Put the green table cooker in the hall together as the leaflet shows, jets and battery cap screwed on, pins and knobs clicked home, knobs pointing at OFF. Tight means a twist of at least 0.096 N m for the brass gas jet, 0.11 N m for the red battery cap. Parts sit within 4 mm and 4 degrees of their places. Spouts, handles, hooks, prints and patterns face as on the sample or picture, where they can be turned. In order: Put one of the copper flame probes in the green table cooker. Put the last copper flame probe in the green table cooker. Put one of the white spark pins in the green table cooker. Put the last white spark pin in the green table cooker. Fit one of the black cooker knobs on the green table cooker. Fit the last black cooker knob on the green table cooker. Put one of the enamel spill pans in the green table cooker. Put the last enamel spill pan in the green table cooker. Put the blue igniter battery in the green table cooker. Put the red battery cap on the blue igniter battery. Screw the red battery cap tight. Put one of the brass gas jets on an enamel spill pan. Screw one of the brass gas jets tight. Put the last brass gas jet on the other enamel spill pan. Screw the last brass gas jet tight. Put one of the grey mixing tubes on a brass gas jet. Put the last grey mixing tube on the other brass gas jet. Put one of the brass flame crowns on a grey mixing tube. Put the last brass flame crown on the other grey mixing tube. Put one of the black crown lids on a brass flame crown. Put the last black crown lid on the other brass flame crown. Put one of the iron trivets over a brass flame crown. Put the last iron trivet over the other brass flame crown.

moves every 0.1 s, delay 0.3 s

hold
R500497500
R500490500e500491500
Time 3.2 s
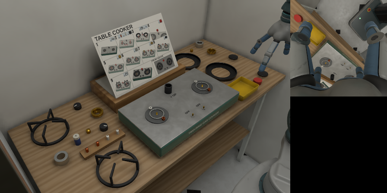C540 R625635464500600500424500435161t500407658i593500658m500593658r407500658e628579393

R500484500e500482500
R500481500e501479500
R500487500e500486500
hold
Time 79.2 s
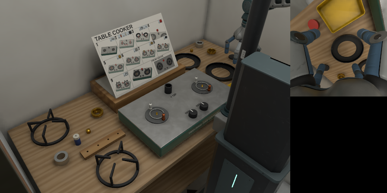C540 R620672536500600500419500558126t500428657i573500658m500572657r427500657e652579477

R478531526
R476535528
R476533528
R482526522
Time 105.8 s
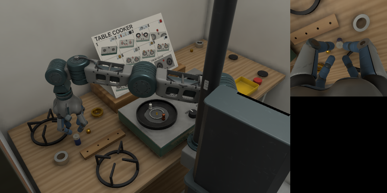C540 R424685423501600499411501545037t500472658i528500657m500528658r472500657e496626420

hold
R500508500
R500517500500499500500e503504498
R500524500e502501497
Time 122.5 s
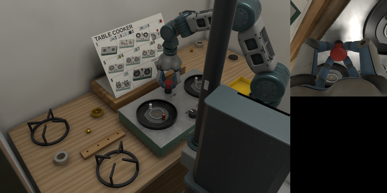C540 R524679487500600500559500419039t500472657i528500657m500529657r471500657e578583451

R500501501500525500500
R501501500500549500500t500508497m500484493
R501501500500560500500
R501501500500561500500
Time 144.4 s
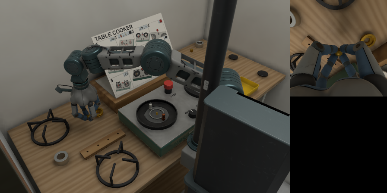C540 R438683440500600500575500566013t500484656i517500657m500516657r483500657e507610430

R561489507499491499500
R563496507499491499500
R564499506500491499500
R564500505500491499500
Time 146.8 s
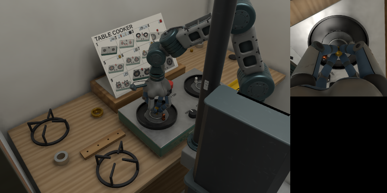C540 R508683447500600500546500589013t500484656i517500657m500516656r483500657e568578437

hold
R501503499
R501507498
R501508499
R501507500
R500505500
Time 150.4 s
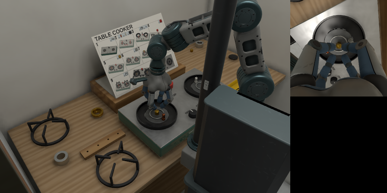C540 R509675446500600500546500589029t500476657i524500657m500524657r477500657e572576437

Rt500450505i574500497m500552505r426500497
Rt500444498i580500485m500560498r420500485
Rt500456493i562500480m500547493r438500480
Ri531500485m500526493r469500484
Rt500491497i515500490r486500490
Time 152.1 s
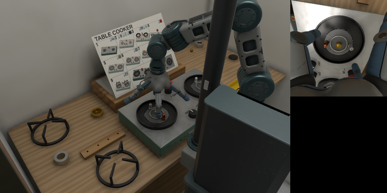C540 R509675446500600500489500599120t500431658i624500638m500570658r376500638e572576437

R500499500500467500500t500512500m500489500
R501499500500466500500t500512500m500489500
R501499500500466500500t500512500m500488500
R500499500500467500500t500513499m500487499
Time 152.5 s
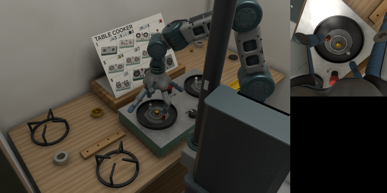C540 R509674446500600500443500582094t500445658i624500638m500558658r376500638e573576437

R500499500501467500500t500513499m500487499
R500499500501466500500t500513500m500487500
R500499500500466500500t500512500m500488500
R500499500500467499500t500510500m500488500
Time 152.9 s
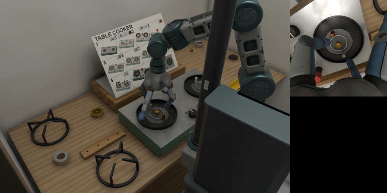C540 R509674446500600500411500546065t500460658i624500638m500544658r376500638e573576437

R500499500500467499500t500505500m500489500
R500499499500466500500t500503500m500495500
R500499500500466500500t500501500m500499500
R500499500500466500500t500505498i499500501m500494497r502500502
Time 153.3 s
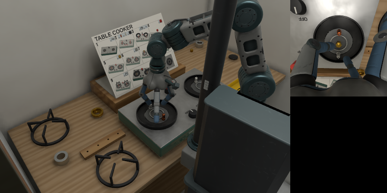C540 R509673446500600500400500499036t500475657i624500638m500530658r376500638e573576437

R500499500500467500500t500502499m500497499r500500501
R500498500500467500500t500505498i498500502m500490497r503500503
R500498500500467500500t500508496i495500505m500486494r507500506
R500499500500467500500t500497501i500500499m500502501r499500499
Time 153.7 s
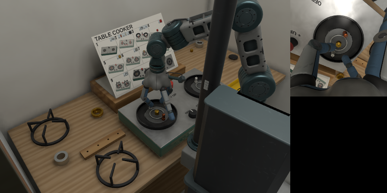C540 R509673446500600500412500452027t500478657i624500638m500524657r376500638e573577437

R500500500500473500500i502500498m500506503
R500499500500480500500
R500499500500489500500
hold
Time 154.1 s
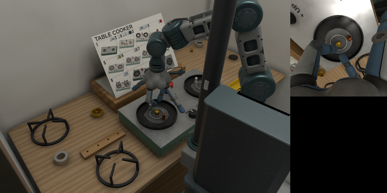C540 R509673446500600500444500417017t500481655i621500641m500517654r379500641e573577437

hold
R500509500501500500500
R500518500
R501524500
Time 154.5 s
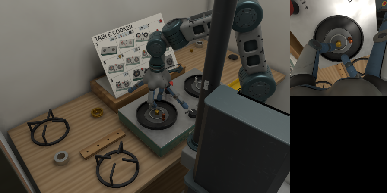C540 R509672446500600500456500410028t500476657i624500638m500523657r376500638e573577437

R501524500
R501522500
R500519500
R500511500
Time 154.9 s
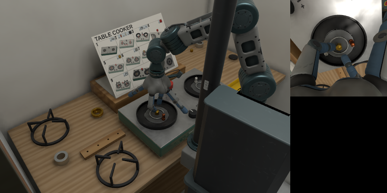C540 R509680447501600500456501410028t500476657i624500638m500523657r376500638e570578437

hold
hold
R500499499500501501500t500504500m500495500
R500498500500502500500
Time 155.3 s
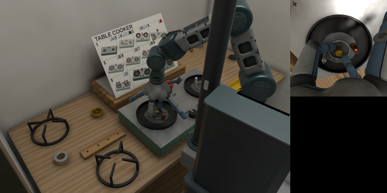C540 R509686447500600500456501410028t500476657i624500638m500523657r376500638e567580438

R500498500500502500500t500504500m500495500
R500499500500504500500t500504500m500495500
R500500500500520500500t500504500m500495500
R500500500500539500500t500504500m500497500
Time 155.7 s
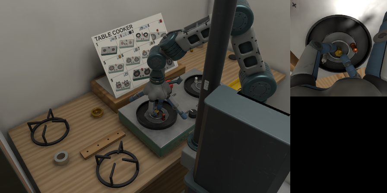C540 R509686446500600500455500411023t500479657i624500638m500520658r376500638e567579437

R500500500500549500500t500501500m500498499
R500500500500550500500t500504498i499500501m500491496r502500502
R500500500500550501500t500508495i496500504m500485492r506500506
R500500500500551501500t500511494i493500506m500480489
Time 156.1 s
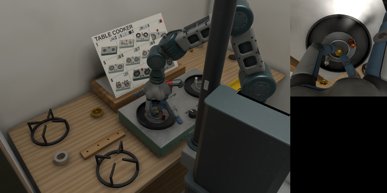C540 R508686446500600501425500434016t500483658i624500638m500517658r376500638e567579437

R500500500499551500500t500511494i493500506r507500506
R500500500499547500500i493500506r507500506
R500499500500530500500i493500505r507500506
Ri493500505m500482490r506500504
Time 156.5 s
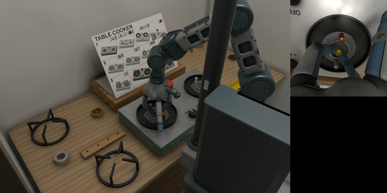C540 R509686446500600501400500500013t500483657i620500642m500515657r381500643e567579437

R500499500500502500500i494500504r504500503
Ri493500505r503500502
Ri493500504r504500503
R500499499500499500500t500506497i498500501m500491495r502500501
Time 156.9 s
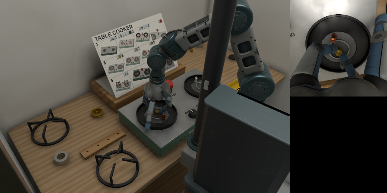C540 R509686447500600500406500535013t500483657i611500648m500515657r389500649e567579438

R500499499500497500500t500501500i504500497m500501500r499500499
R500499498500484500500t500498500m500502500
R500500499500463500500t500496500m500504500
R500500500500449500500t500493500i505500496m500507500r495500496
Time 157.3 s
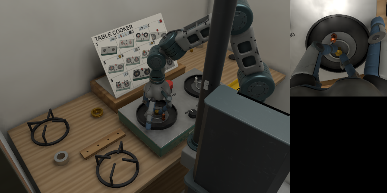C540 R509686447500600500406500535014t500483657i606500652m500516657r392500651e567579438

R501500500500444500500t500493500i509500493r491500493
R501500499500443500500t500497501i510500492m500504500r490500492
R500500500500443500500i509500493r491500492
R500500500500443500500i506500495r493500494
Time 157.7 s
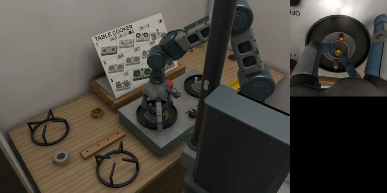C540 R508686446500600500402500481024t500478657i612500648m500521658r388500648e567579438

R500500500500443500500i504500497
R500500500501442500500
R500500500501443500500i502500499r499500499
R500500500500455500500
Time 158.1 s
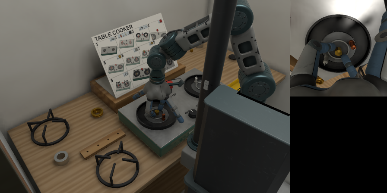C540 R509686446500600500447500415029t500476658i622500640m500524658r378500640e567579438

R501499500500477500500
hold
hold
hold
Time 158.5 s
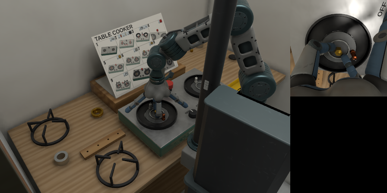C540 R509686446500600500515500401029t500476658i624500638m500524658r376500638e567579438

R500500500500495500500t500506500m500495500
R500500500500491500500
R500500500500493500500t500506500m500495500
R500500500500502500500t500506500m500494500
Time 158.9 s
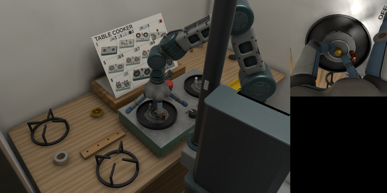C540 R509686446500600500516500401029t500476658i624500638m500524658r376500638e567579437

R500500500500524500500t500506500m500494500
R500500499500546500500t500501499m500494500
R500500499500558500500t500505497m500495497r501500501
R500501499500561500500t500509495i497500503m500488493r505500505
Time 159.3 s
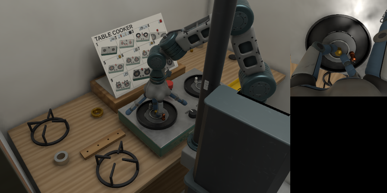C540 R509686446500600500519500402016t500483658i624500638m500518658r376500638e567579437

R500501500500561500500t500515492i493500506m500483489r507500506
R500500500500560500500i493500506m500482490
R500500500500560500500i493500506r507500505e502501500
R500499499500561501500t500513494i493500505r507500505
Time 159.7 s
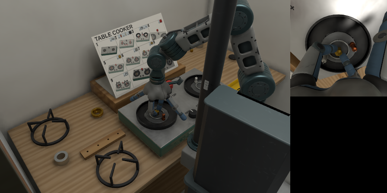C540 R509686446500600500441500419013t500484658i623500639m500516658r378500640e567579437

R500499499500561501500i493500505r507500505
R500500499499556500500i493500505r507500505
R500500500499536500500i493500505m500482490r507500505
R500499500500514500500i493500505r507500504
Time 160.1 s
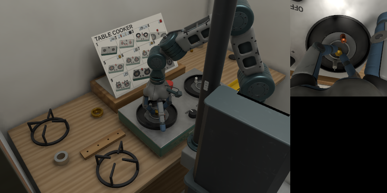C540 R509686446500600501400500493013t500484657i614500646m500516657r387500647e567579437

Ri495500503r507500504
R500500499500500500500i499500500
Ri502500499r505500502
Ri499500500r504500502
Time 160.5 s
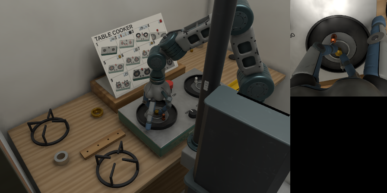C540 R509686446500600500407500536013t500484658i606500652m500516657r395500652e567579437

R500499500500499500500t500506497i499500501m500491495r501500500
R500499500500497500500t500499500m500499500r497500499
R500500500500484500500t500498500m500502500
R500500500500464500500t500496500m500504500
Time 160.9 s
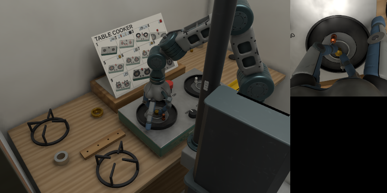C540 R509686446500600500407500536013t500485658i606500652m500516658r400500655e567579437

R500500500500449500500t500493499i505500497m500507499r494500496
R500500500500443500500t500493499i509500493m500507499r488500492
R500500500500443500500t500496500m500504500r484500489
R500500500500443500500i512500490r486500490
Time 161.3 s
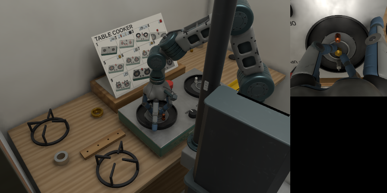C540 R509686446500600500400500502019t500481658i605500653m500519658r397500653e567579437

R500500500500443500500r490500492
R500500500500443500500t500501500i509500492r494500495
R500499500501443500500
R501499500501443500500r498500498
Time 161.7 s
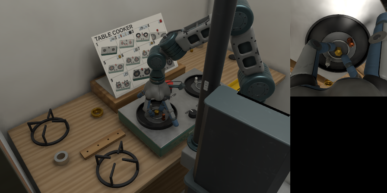C540 R509686446500600500431500428030t500476658i617500645m500524657r381500643e567579438

R501500500500455500500i502500498
R500500500500477500500r499500499
hold
hold
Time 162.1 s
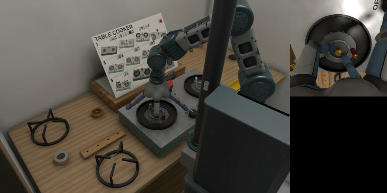C540 R509686446500600500504500400029t500476658i623500639m500524658r377500639e567580437

hold
R500500500500496500500t500505500m500495500
R500500500500492500500
R500500500500493500500t500505500m500495500
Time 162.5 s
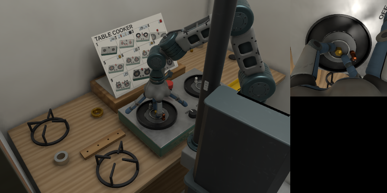C540 R509686446500600500516500401029t500476658i624500638m500524658r376500639e567580438

R501500500500501500500t500505500m500495500
R501500500500524500500t500505500m500495500
R500500500500547500500t500503500m500495500
R500500500500558500500t500503498m500496498
